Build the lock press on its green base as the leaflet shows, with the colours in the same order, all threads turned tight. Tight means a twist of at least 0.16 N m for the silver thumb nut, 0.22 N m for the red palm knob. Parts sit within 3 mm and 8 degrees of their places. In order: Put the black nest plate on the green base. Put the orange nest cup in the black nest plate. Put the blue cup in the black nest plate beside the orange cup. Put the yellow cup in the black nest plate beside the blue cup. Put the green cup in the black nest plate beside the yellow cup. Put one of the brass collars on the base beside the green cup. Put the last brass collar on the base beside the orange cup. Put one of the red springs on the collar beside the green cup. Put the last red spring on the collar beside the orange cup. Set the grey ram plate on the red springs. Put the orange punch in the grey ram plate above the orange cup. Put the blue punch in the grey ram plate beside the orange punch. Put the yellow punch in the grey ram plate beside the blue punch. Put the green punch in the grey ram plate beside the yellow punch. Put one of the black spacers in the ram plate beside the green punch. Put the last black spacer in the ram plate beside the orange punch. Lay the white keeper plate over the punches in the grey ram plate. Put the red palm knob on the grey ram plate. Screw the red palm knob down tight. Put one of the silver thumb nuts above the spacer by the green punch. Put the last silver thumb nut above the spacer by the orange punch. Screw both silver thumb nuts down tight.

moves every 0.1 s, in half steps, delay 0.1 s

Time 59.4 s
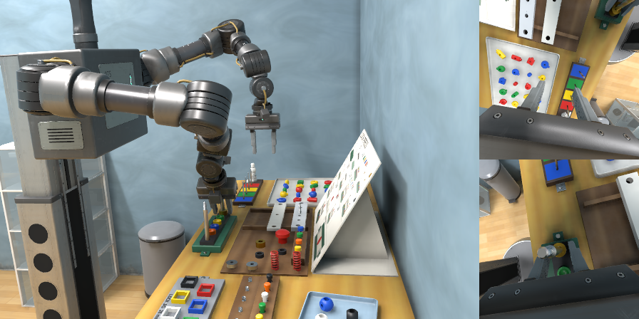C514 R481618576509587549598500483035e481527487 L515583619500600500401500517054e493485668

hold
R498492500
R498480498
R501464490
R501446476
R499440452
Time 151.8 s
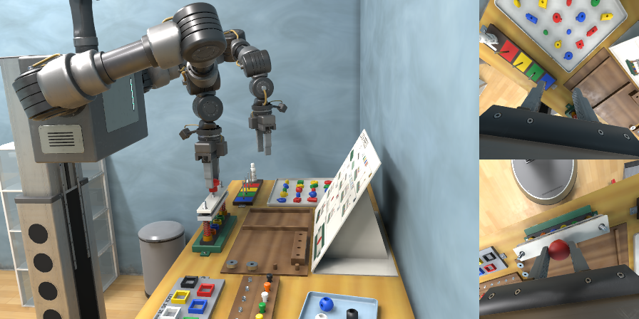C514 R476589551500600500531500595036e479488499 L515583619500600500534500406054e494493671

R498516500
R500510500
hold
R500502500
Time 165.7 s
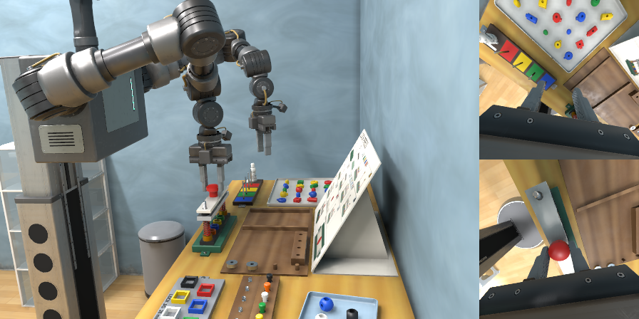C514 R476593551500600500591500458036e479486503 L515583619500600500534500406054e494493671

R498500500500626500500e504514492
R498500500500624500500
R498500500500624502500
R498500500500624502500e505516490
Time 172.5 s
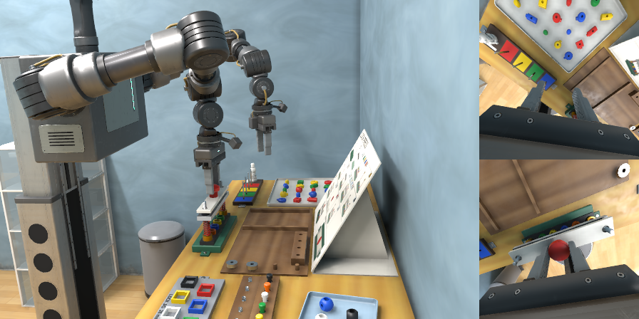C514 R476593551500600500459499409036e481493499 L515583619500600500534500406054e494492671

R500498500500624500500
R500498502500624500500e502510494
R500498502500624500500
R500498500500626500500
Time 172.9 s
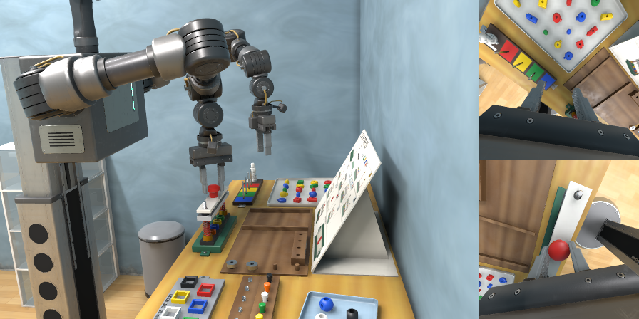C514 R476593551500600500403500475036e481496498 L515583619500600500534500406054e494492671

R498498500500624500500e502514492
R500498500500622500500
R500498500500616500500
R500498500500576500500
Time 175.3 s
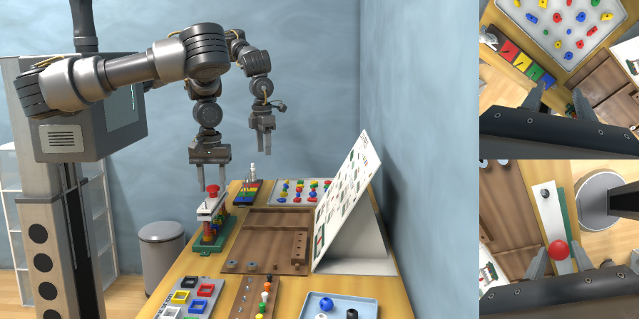C514 R476593551500600500400500508046e482498497 L515583619500600500534500406054e494492671

R498500500500376500500
R500500500502378500500e496482506
R500500498500374500500
R500500500500374500500
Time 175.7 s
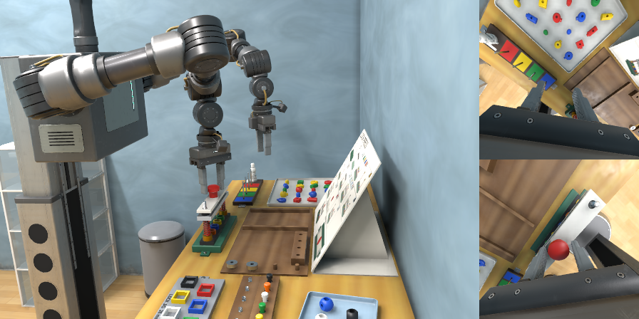C514 R476593551499600500431500427046e481494498 L515583619500600500534500406054e494492671

R500500500500376500500
R500498500502376500500e496482506
R500498500502376500500
R498500500500376500500
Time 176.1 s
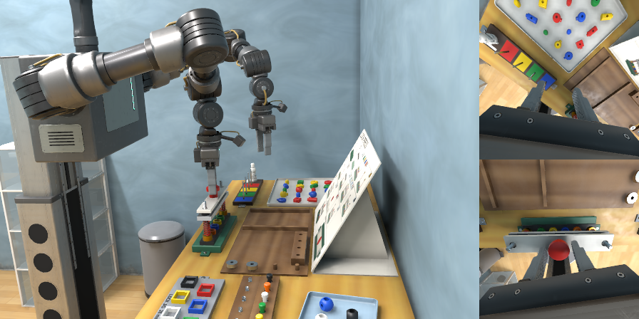C514 R476593551499600500514500401046e480491500 L515583619500600500534500406054e494492671

R500500500500376498500e493478514
R500500500500376500500
R500500500500376500500
R498500500500376500500
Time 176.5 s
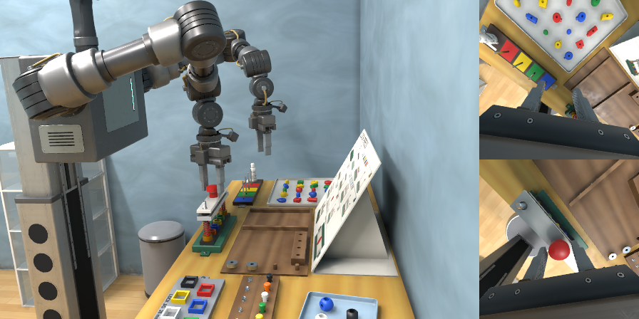C514 R476593551500600499586500450046e479487503 L515583619500600500534500406054e494493671

R498500498502378500500
R500498498500376500500e493480510
R500498500500376500500
R500500502500374500500
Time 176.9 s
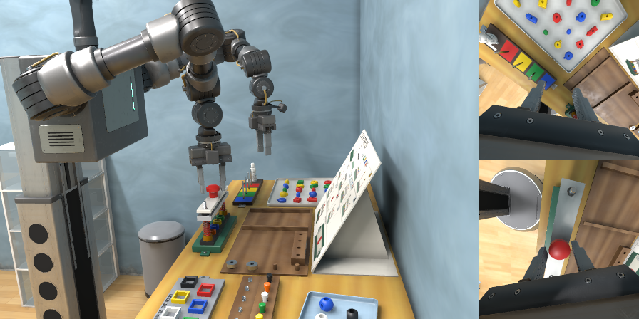C514 R476593551501600500594500535046e478484504 L515583618500600500534500406054e494492671

R500500500500374500500e493484510
R500500500500386500460
R500500498500426500460
R500500500500472500460
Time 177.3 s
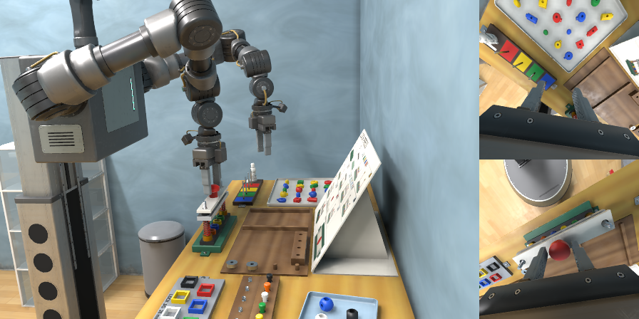C514 R476593551500600500536500593046e477481507 L515583619500600500534500406054e494493671

hold
R500500500500500500490
R500500500500500500490
R500500500500508500490
R500500500500546500500
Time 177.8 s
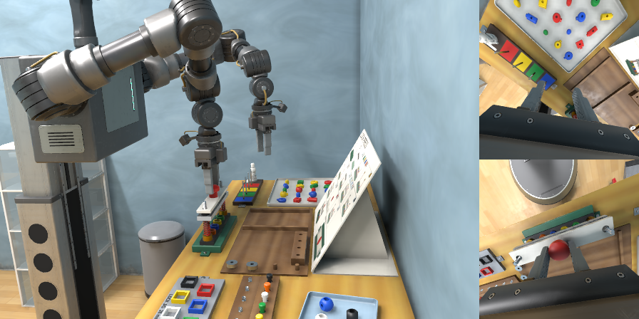C514 R476593551500600500531500595036e477481507 L515583619500600500534500406054e494493671

R500500500500588500500e504508494
R500500500500608500500
R500500500500612500500
R500500500500614500500
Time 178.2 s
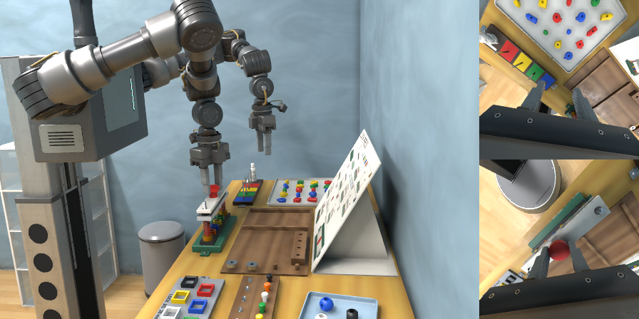C514 R476593551500600500574500567036e477482505 L515583619500600500534500406054e494492671

R500500500500614500500e504512492
R498500500500614500500
R498500500500614500500
R498500500500612500500e505514490
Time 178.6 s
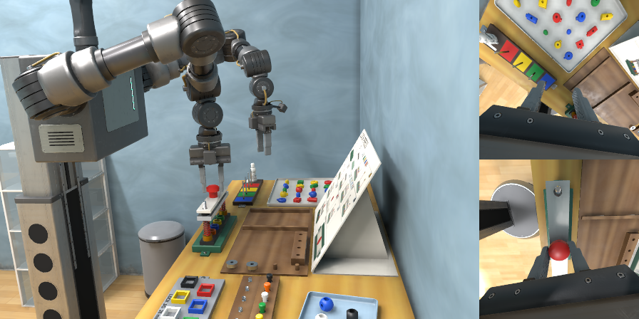C514 R476593551500600500600500492036e479485503 L515583619500600500534500406054e494492671

R498500500500612500500
R498500500500614500500
R498500500500612502500e505514490
R498500500500614502500
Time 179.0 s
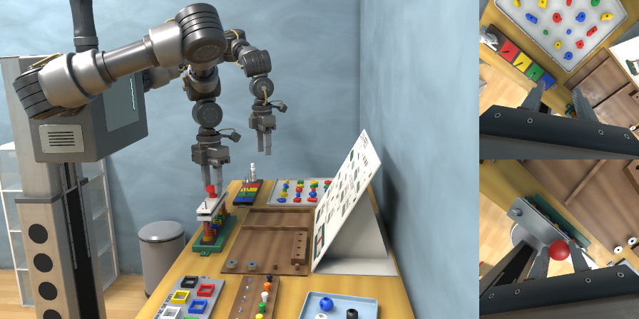C514 R476593551501600499563499422036e480489502 L515583619500600500534500406054e494492671

R498500500500614500500
R498500500500614500500e502512492
R498500500500612502500
R498500500500614500500
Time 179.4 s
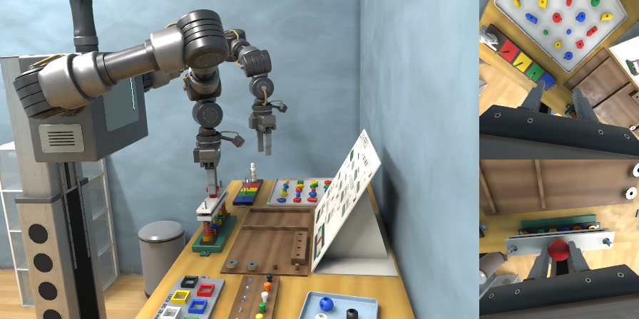C514 R476593551500600500486500401036e480492500 L515583619500600500534500406054e494492671

R498500500500614500500
R498500500502614502500e503514490
R498500502502612502500
R498500502500614500500
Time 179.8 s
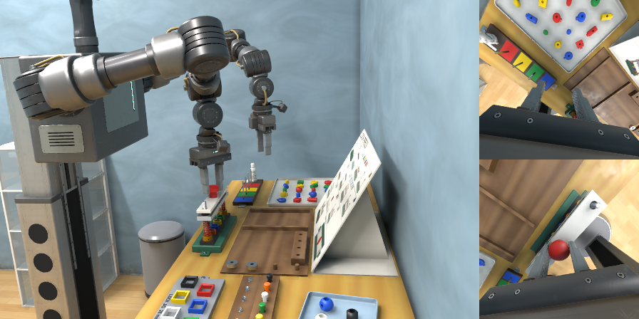C514 R476593551500600500418500443036e481495498 L515583619500600500534500406054e494492671

R498500502500606500500
R500500500500568502500
R500500500500528502500
hold
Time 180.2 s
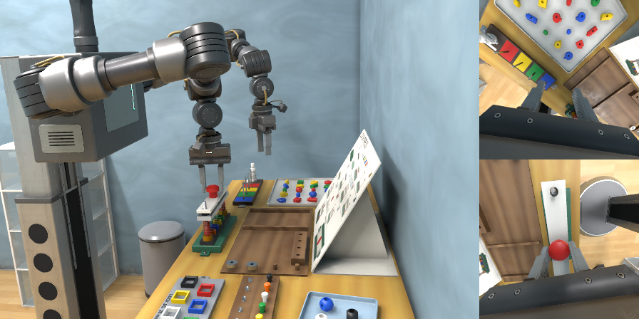C514 R476593551500600500400500507036e482498497 L515583619500600500534500406054e494492671

hold
R498500502500504500510
hold
hold
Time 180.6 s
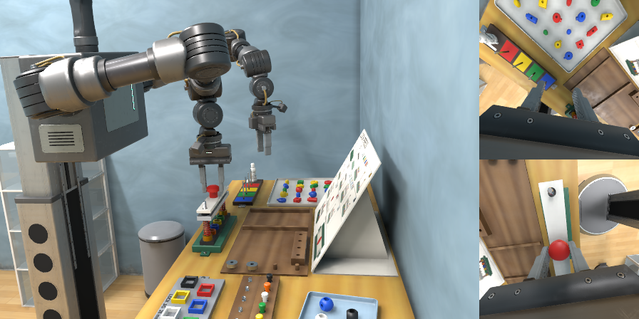C514 R476593551500600500400500508036e482498497 L515583619500600500534500406054e494492671

hold
R500498498
R500486498
R500472498
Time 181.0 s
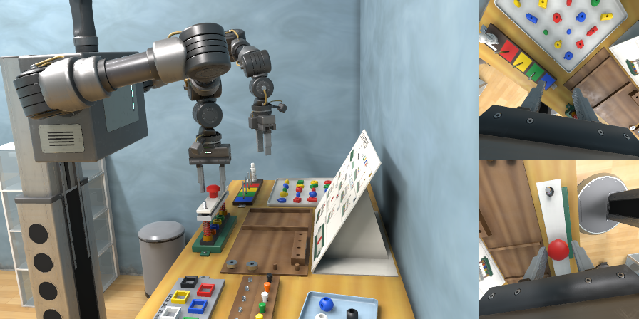C514 R476593551500600500401500510046e482498497 L515583619500600500534500406054e494492671

R502454496e491460489
R505448490500496500500e487452485
R512466475500488500500
R523496457500480500497
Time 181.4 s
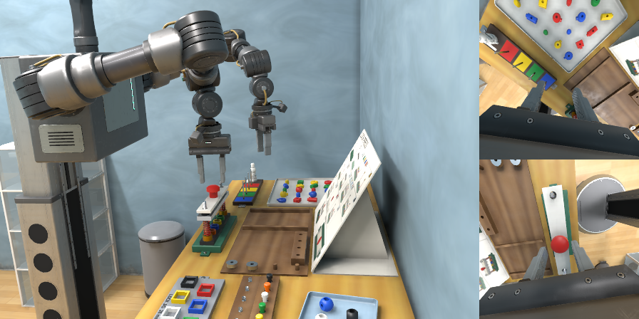C514 R477585550500600500400500509046e480491495 L515583619500600500534500406054e494492671

R534526436500472500500
R541546422500466500500
R539558412500462500500
R535558410500460500500
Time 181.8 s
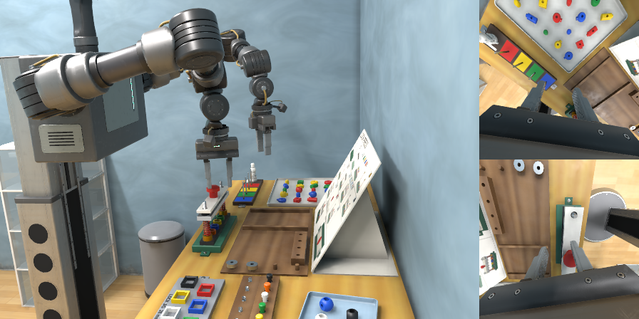C514 R483589538500600500401500490043e479493483 L515583619500600500534500406054e494492671

R526560405500458500500e484536429
R518560403500458498500e478530427
R508560402500458498497
R500558404500460500500
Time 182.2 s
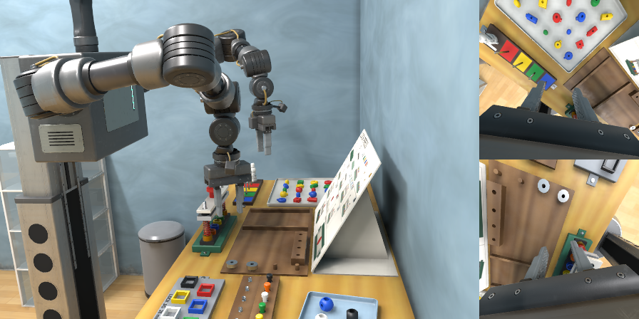C514 R489601519499600500408500461043e475501468 L515583619500600500534500406054e494492671

R497554412500464500500
R499550424500470498500
R497542454500480498500
R499532480
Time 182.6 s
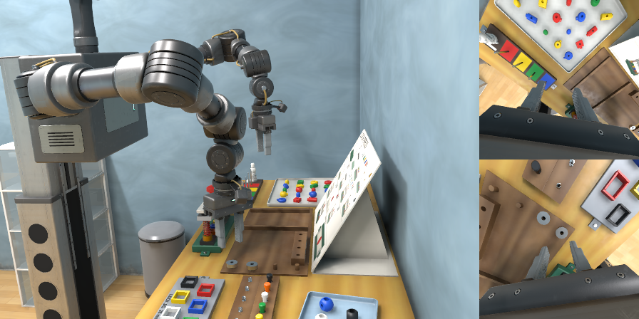C514 R488613500500600501421500439040e469508454 L515583618500600500534500406054e494492671

R500518496498498500500
hold
hold
hold
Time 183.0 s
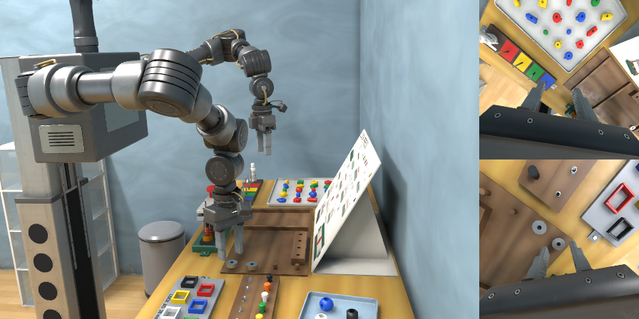C514 R488618497500600500423500436040e469511453 L515583619500600500534500406054e494492671

R500512498
R500526498e498536494
R500534500
R502532500
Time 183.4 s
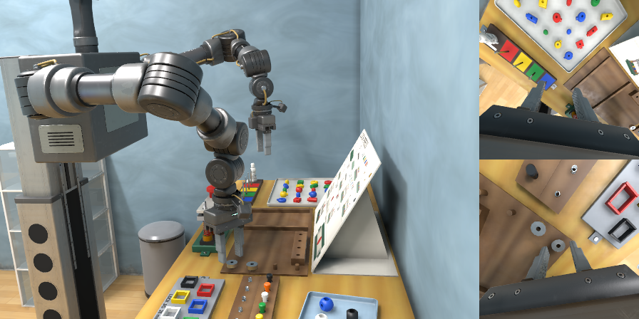C514 R488620497500600500423500436040e469514453 L515583619500600500534500406054e494492671

R502520500
hold
hold
R500500500502500500460
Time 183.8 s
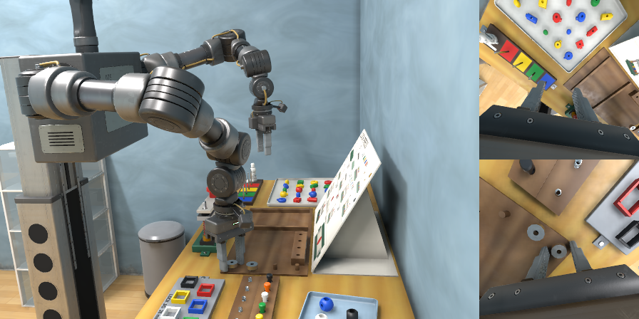C514 R489625497500600500423500436040e469519453 L515583619500600500534500406054e494492671

hold
hold
hold
hold
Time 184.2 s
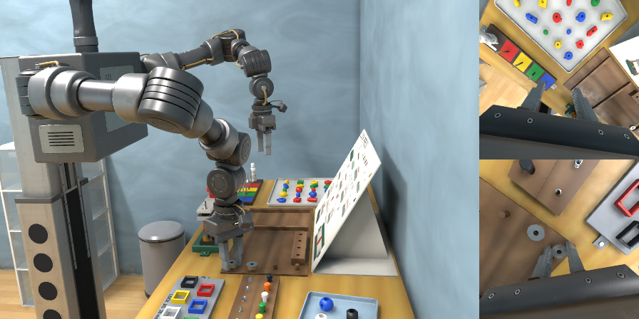C514 R489625497500600501423500436027e468519452 L515583619500600500534500406054e494492671

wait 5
R500490500
R500476506500498500500
R503462524500492500500
R503456548498484500500
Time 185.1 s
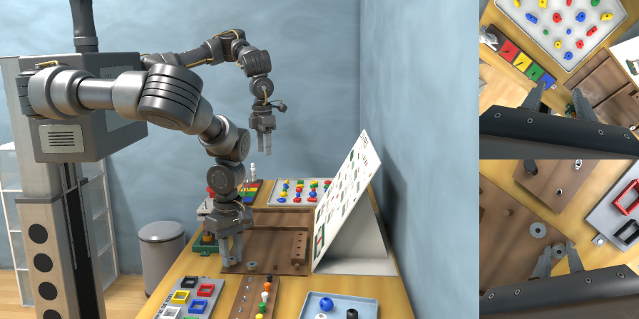C514 R489621498500600501424500435027e468517452 L515583618500600500534500406054e494492671

R506454574498476500500
R507456593500472500500
R506458601500468500500e537468586
R506458603500468500500e535464592
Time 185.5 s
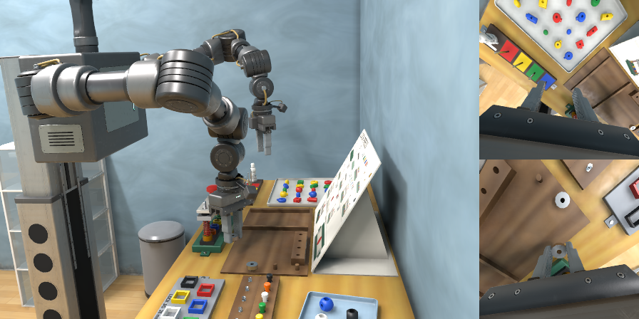C514 R490612514500600500436500423027e474511463 L515583619500600500534500406054e494492671

R502458600500468500500
R496458600502468500500
R490458600502466500500
R486456601500466500500
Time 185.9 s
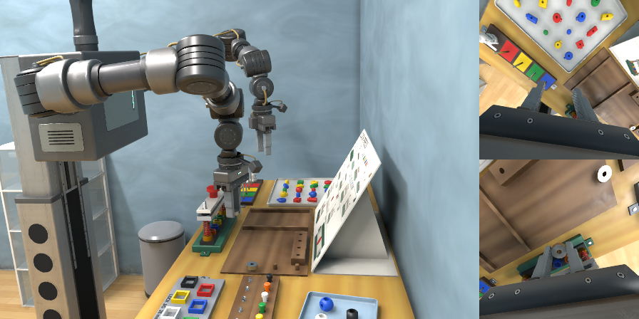C514 R490603536500600500457500410027e480505481 L515583619500600500534500406054e494492671

R480458599500468500500
R476458599500468500500e501466592
R472458597500468500500e495464592
R470460594500470500500
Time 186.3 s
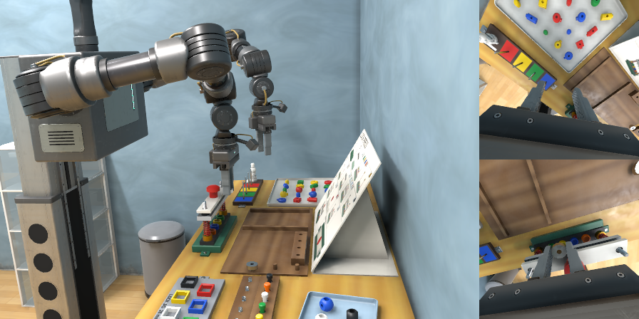C514 R486595556500600500479500402027e482498500 L515583619500600500534500406054e494492671

R473466585502472500500
R478478567500478500500
R487496543500486500500
R493508524500492500500
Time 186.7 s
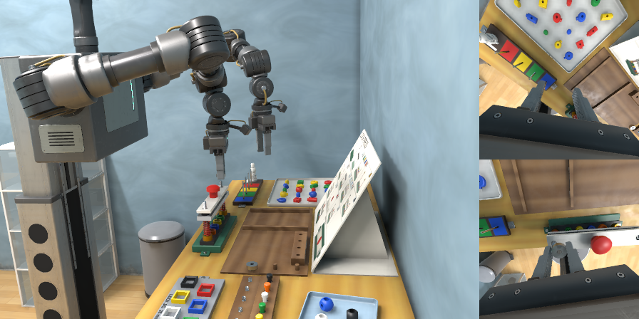C514 R481589573500600500497500400027e480493516 L515583619500600500534500406054e494492671

R498510508502496500500
hold
hold
hold
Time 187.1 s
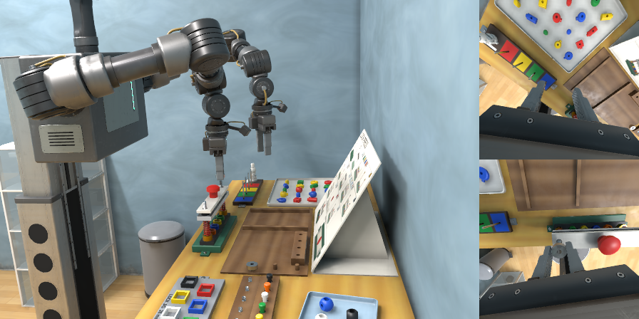C514 R481590575500600500500500400027e480494519 L515583619500600500534500406054e494492671

R500506500
R500514500
R500520500
R500520500500502500500
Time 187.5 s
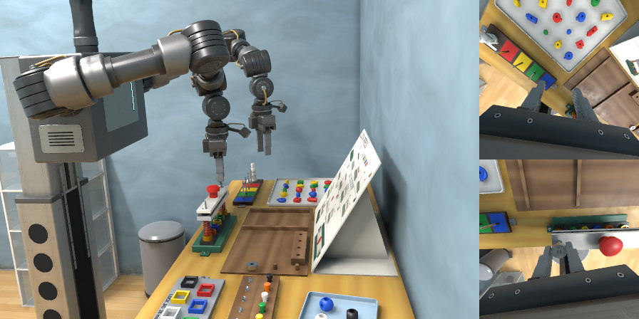C514 R481592575500600500500500400027e480495519 L515583619500600500534500406054e494492671

R500518500
R500514500
hold
R500506498
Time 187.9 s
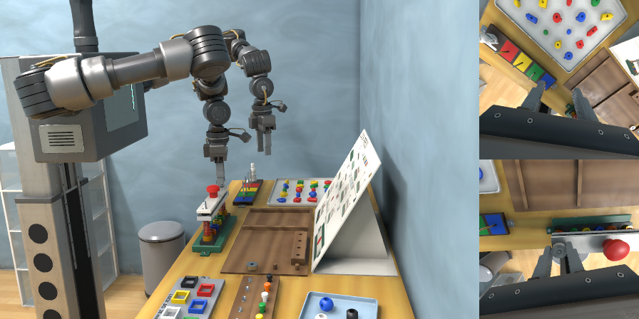C514 R481595575500600500499500400027e480498520 L515583619500600500534500406054e494492671

hold
hold
R500506498500500500510
hold
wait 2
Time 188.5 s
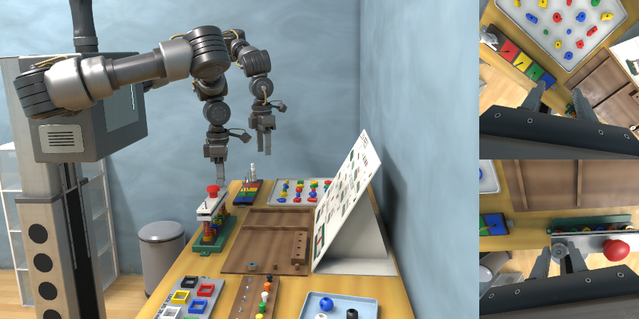C514 R481596575500600500499500400037e480499520 L515583619500600500534500406054e494493671

R498492500
R498478500
R500462498500498500500
R502446494500496500500
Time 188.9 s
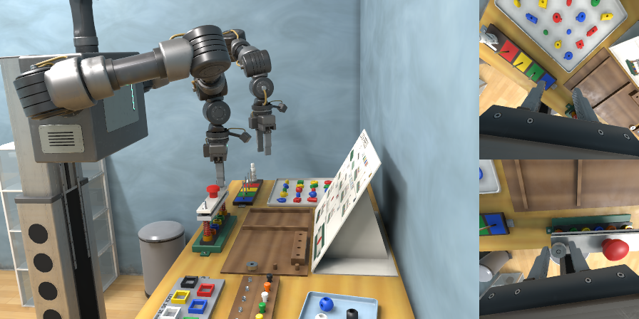C514 R481594575500600500499500400037e480497520 L515583619500600500534500406054e494492671

R509452481498490500500
R516474463500482500500
R526502441500470500500e503488448
R537524420500460500500e506500434
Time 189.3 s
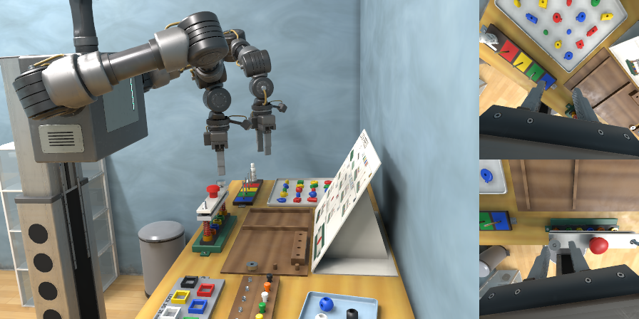C514 R482585571500600500507500400037e479491515 L515583619500600500534500406054e494492671

R542538408500454500500e506510430
R540544404500452500500e504514426
R536544404500450500500e500514426
R534544400500448500500
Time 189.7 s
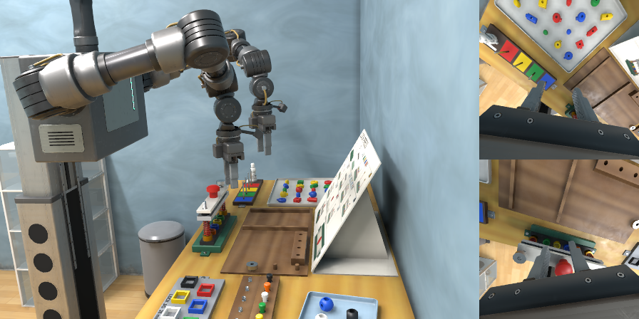C514 R490592553500600500537500407037e480492501 L515583618500600500534500406054e494492671

R530544398500448500500
R524544397500450500500
R520544397500450498503
R516542397500450498500
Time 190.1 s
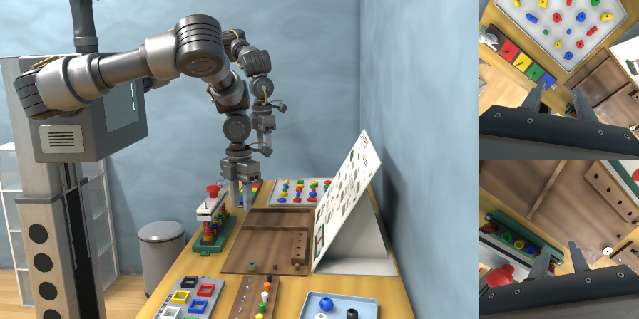C514 R497602531499600500569500427037e479496485 L515583619500600500534500406054e494493671

R514542397500448500500e483536421
R512542397500450500500e477552412
R508540402500452500500e473550416
R507536412500458498500e472540430
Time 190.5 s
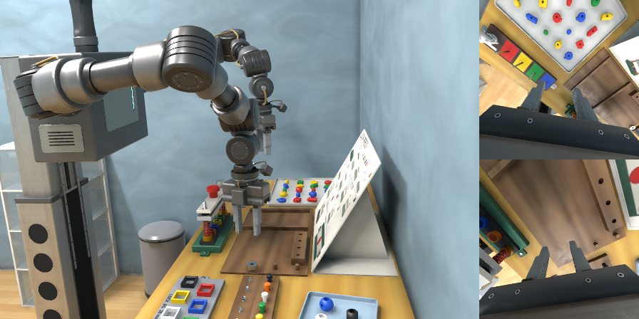C514 R500611509500600500590500457040e476503468 L515583619500600500534500406054e494492671

R504528432500466498500e477530451
R503518456498478500500e486520471
R501508476498488500500e491512481
R500502492
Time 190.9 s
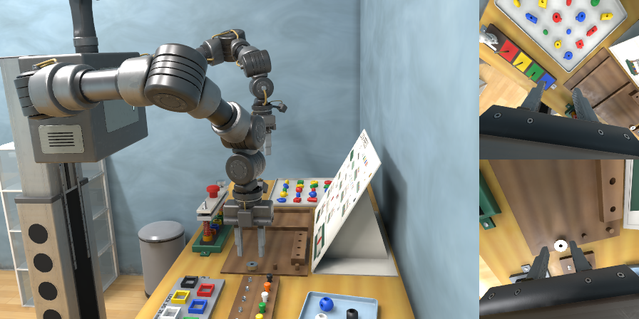C514 R500617495500600500598500480040e471510457 L515583618500600500534500406054e494493671

R500500498
hold
hold
R500514502
R500528502
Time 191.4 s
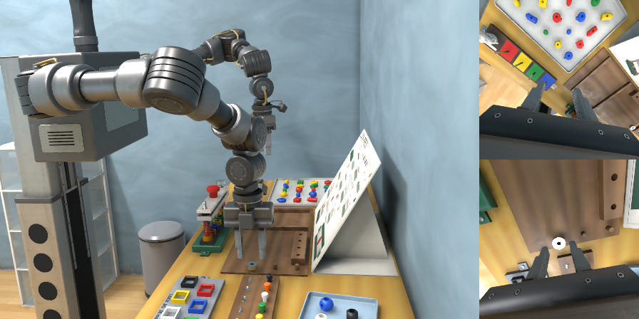C514 R501617493500600499598500482040e470510456 L515583619500600500534500406054e494492671

R500534502e502536500
R502530502e498540496 Le500502500
R500520500502500500500
hold
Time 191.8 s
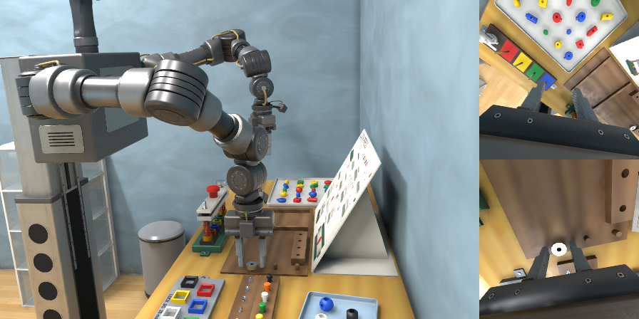C514 R501624494500600499598500482040e471517456 L515583619500600500534500406054e494493671

R500500500500500500500
hold
R500500502500500500460
hold
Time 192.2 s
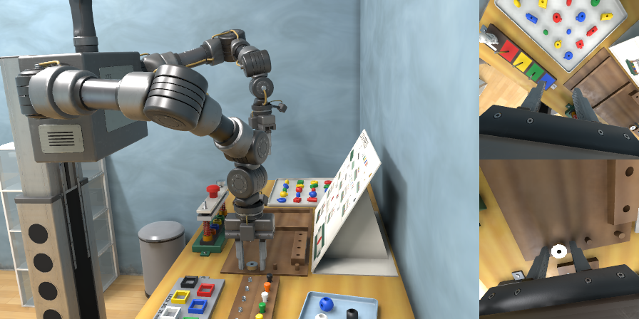C514 R501624494500600500598500482040e470518456 L515583619500600500534500406054e494493671

hold
hold
hold
hold
R500488500 L494500494500492500500
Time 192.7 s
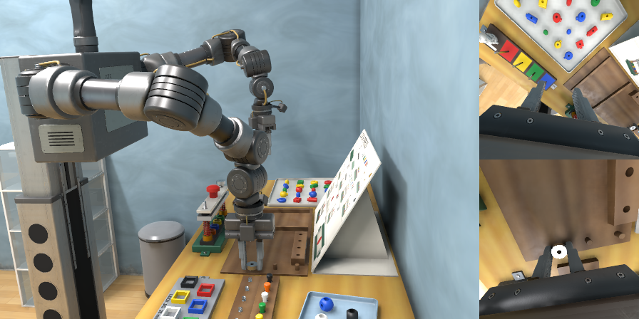C514 R501625494500600500598500482027e470518456 L515583619500600500534500406054e494493671

R498474502500496500500 L489500485500482500500
R489460511500486500500 L480502473500466500500e507490478
R476450527500472500500 L468504462500450500496e508478468
R463444542500454500500 L459506451500434500500e512484459
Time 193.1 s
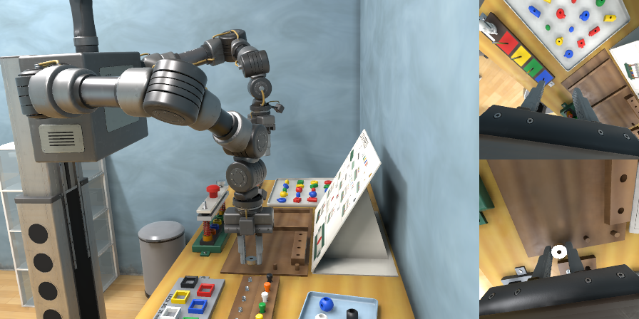C514 R500620495500600500599500486027e470515455 L513583616500600500546500411054e495492669

R453440555500438500500 L453506443500424500500e517498453
R446438563500432502500 L451508441500420500500e519506449
R444438565500430502500 L451508441500420500496
R444438565500428502500 L451506441500420500500
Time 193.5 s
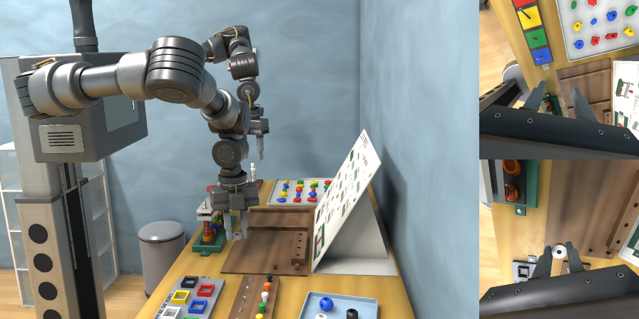C514 R491608506501600500597499526027e471504459 L504584604500600500584500445050e498491660

R444438565500428500500 L451506441500420500500
R446440563500432500500 L450508439498420500500
R451446557500438500500 L450508439498420500496e512504433
R459460548500448502500 L451508441500420500500
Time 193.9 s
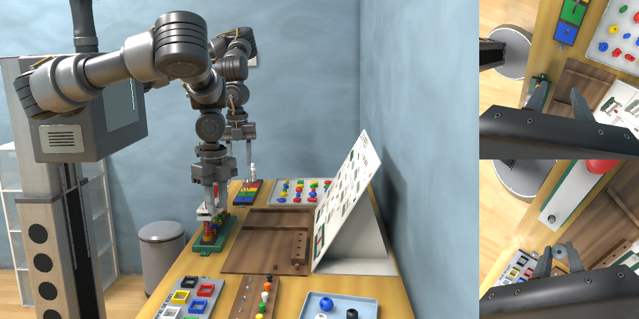C514 R480595519501600500571499570027e473493468 L494586592500600500600500500046e501493647

R468474536500460502500 L453506441500420502500
R479492523500474502500 L457506445498428502500
R489506511500486500500 L465504456498440500500
R498508506 L474504470500458500500
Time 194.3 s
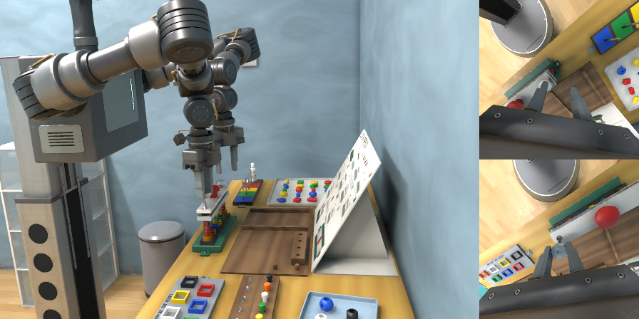C514 R473589527500600500546500589027e475488475 L484587580500600500585500553042e503494632

L483502481500474500500
L492502492500486500500
L498500498
hold
